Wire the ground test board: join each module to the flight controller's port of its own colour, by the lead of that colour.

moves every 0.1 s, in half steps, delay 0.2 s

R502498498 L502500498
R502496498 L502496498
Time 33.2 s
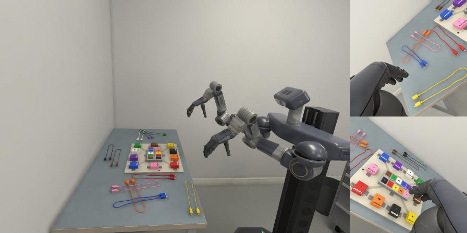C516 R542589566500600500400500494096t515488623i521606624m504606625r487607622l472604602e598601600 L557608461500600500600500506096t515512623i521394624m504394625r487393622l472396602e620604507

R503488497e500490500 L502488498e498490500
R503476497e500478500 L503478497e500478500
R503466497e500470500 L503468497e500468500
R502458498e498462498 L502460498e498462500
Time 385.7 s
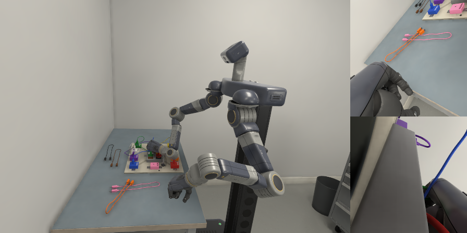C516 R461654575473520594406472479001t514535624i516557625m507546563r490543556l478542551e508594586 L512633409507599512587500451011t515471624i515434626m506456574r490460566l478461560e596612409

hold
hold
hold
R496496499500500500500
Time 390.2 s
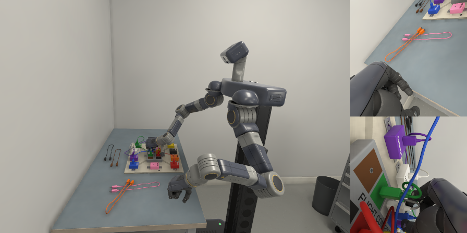C516 R462659576491566575400492495000t512537624i524557626m507546562r490543556l478542551e519593605 L512633409507599512587500451011t515471624i515434626m506456574r490460566l478461560e596613408

hold
hold
R505508503t506515494i494482492m500499501r500499501
R503502503t506507498i493492496m500499505r500499502l501498503
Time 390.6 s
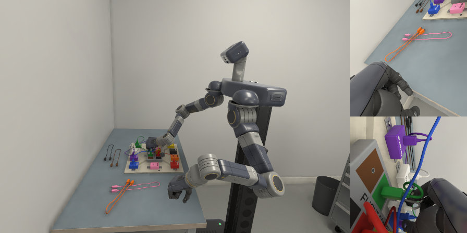C516 R462659575491566575400492495000t510538623i525556626m507546562r490543556l478542551e519593605 L512633408507599512587500451011t515471624i515434626m506456574r490460566l478461560e596613408

Rt505497501i493501499m500499507r500499505l501498506
R501498504500498500500t506496501i499506500m500499506r500498506l501498507
R503496505494494499500t505496500i498506500m500498505r500499504
R503496505487488495500t504496500i499505500m500499504l500499503
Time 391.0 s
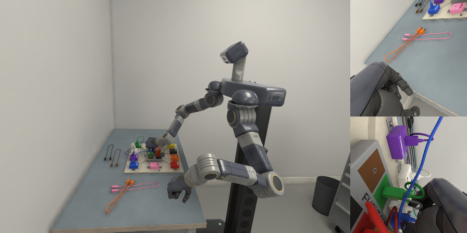C516 R462660575492566575400493495002t512534624i516559625m507544568r490542560l479540555e519593605 L512633409507599512587500451011t515471624i515434626m506456574r490460566l478461560e596613408

R503496505477480493500t501498500i499502500r500500502
R503494507469474491500m499500502
R502494509466472488500t499501500i500499500m499501502r500500502e546448561
R502494509466472488500t499501500r500500502e545446555
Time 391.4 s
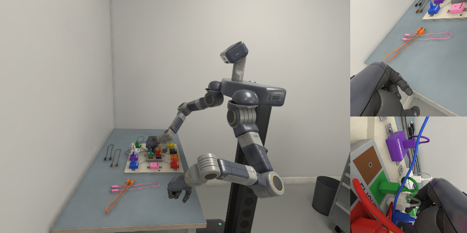C516 R462659576486575564401496484008t516530624i515564625m507543573r490541563l478539559e524589611 L512633409507599512587500451011t515471624i515434626m506456574r490460566l478461560e596613408

R503494507471476492500e542458542
R503496503480484496500r500499501
R502498500488492497500
hold
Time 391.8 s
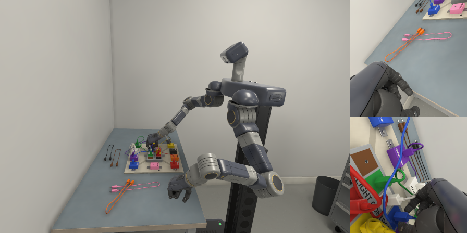C516 R462659577482589543406497466007t515531624i515563625m506544574r490541565l478539559e534579623 L512633409507599512587500451011t515471624i515434626m506456574r490460566l478461560e596613408

hold
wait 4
R500500498
hold
hold
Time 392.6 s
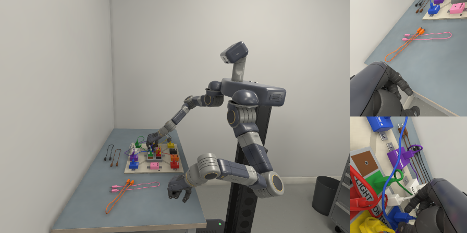C516 R462659577482590539407497464007t515531624i515563625m506544574r490540566l478539559e535577625 L512633409507599512587500451011t515471624i515434626m506456574r490460566l478461560e596613408

R502500500
hold
Rt500505500i501496500
hold
Rt500505500i500496500
Rt500499500i500496500
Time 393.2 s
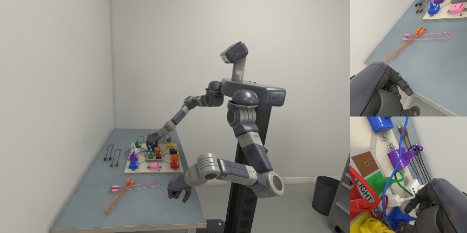C516 R462659576482590539407497464006t515532624i515562625m506544574r490540566l478539559e535578624 L512633409507599512587500451011t515471624i515434626m506456574r490460566l478461560e596613408

Rt500507498i500494498
Rt502521492i503481492m500500497r500501498l501501498
Rt504533485i506470485r500500497
Rt504535483i506468483m500500497r500500497l501501497
